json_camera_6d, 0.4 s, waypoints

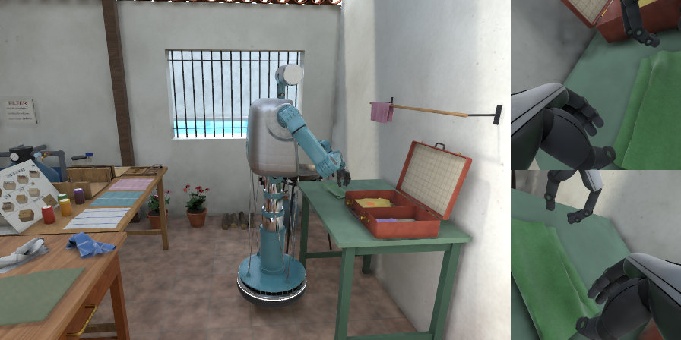R 541 90 1865, 0 96 28, 80 -16 57, 30, tips 15 24 124, 21 69 125, 4 70 125. L 556 38 2051, 0 96 27, -91 -12 40, 29, tips 16 -25 124, 21 -70 125, 4 -68 125. Base. Camera 682, 0 -96 -27
{"right": {"position": [0.541, 0.090, 1.865], "rotation": [-0.597, -0.221, 0.771, 0.802, -0.165, 0.574], "gripper": 0.030, "thumb": [0.015, 0.024, 0.124], "index": [0.021, 0.069, 0.125], "middle": [0.004, 0.070, 0.125]}, "left": {"position": [0.556, 0.038, 2.051], "rotation": [-0.419, 0.246, -0.874, -0.908, -0.118, 0.402], "gripper": 0.029, "thumb": [0.016, -0.025, 0.124], "index": [0.021, -0.070, 0.125], "middle": [0.004, -0.068, 0.125]}, "base": [0.000, 0.000, 0.000]}

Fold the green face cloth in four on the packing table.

{"right": {"position": [0.559, 0.107, 1.875], "rotation": [-0.417, -0.249, 0.874, 0.909, -0.119, 0.400], "gripper": 0.030, "thumb": [0.015, 0.025, 0.124], "index": [0.021, 0.069, 0.125], "middle": [0.004, 0.069, 0.124]}, "left": {"position": [0.546, 0.056, 2.058], "rotation": [-0.165, 0.266, -0.950, -0.986, -0.048, 0.158], "gripper": 0.021, "thumb": [0.016, -0.032, 0.123], "index": [0.021, -0.066, 0.124], "middle": [0.004, -0.064, 0.125]}, "base": [0.000, 0.000, 0.000]}
